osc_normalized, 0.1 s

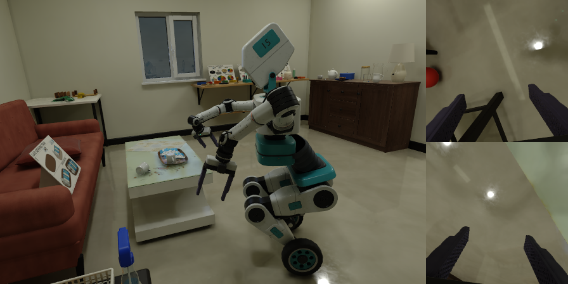R 423 -377 137, -35 -48 -80, 91 -37 -17, 90. L 363 363 145, 34 6 -94, -92 -17 -34, 102. Base. Camera 253 1381 685, 8 -96 -28, -100 -7 -5

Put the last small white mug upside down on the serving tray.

[0.000, 0.000, 0.000, 0.000, 0.000, 0.000, -0.41, 0.000, 0.000, 0.000, 0.000, 0.000, 0.000, -0.60, 0.186, 0.006, 0.085]
